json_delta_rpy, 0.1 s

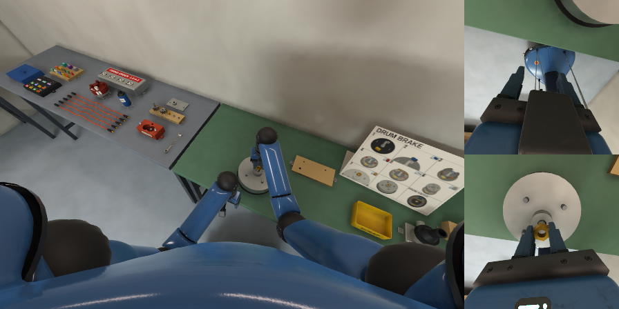R 507 -98 1011, 0 0 -100, -3 -100 0, 29. L 343 35 955, 0 0 -100, -36 -93 0, 68. Base. Camera 100 4 1747, 53 3 -85, 6 -100 0

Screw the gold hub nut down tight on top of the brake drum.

{"right": {"position": {"x": 0.6, "y": 0.1, "z": -2.3}, "grip": 0.00}}
